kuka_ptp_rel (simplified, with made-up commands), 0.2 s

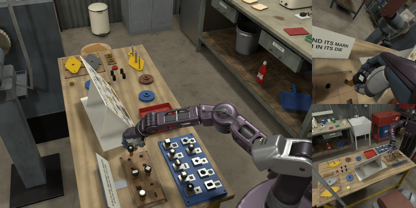R joints 97 5 -115 61 87 -40 34, 640 73 918, 1 0 -100, 87 49 1, 21, tips 12 21 104, 21 55 106, 5 54 105, -8 33 52, -17 33 47. Torso joints 627. Base. Camera -82 446 1843, 63 -43 -65, -57 -83 1

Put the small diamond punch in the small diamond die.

PTP_REL {A1 4.74, A2 6.58, A3 -2.14, A4 11.97, A5 -3.17, A6 0.44, A7 6.36}
GRIP(6.5)
SET_thumb({thumb_x 0.8, thumb_y 2.2, thumb_z -0.9})
SET_index({index_x -0.3, index_y -1.0, index_z -0.5})
SET_ring({ring_x 0.1, ring_y -0.1, ring_z -1.1})
SET_little({little_x -0.7, little_y 0.0, little_z -1.3})
SET_torso({t1 1.0})
